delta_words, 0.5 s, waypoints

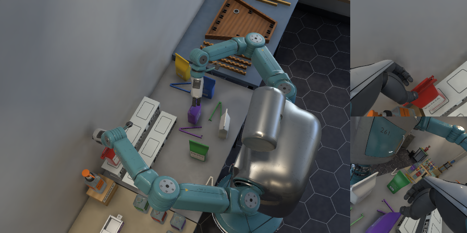R 23 1388 788, 0 100 0, -22 0 -98, 20, tips 15 29 124, 21 64 125, 4 64 125. L -376 1313 550, 1 100 2, 90 0 -44, 28, tips 15 -25 125, 21 -68 126, 4 -68 126. Base. Camera 1641, -6 89 45, 100 6 0

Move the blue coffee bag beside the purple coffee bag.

R right 50 down 32 away 171 cw 13 open 1t500500500i500500500m500500500 L up 21 tipaway 0 open 1t500501500i500500500m500500500 B500500500
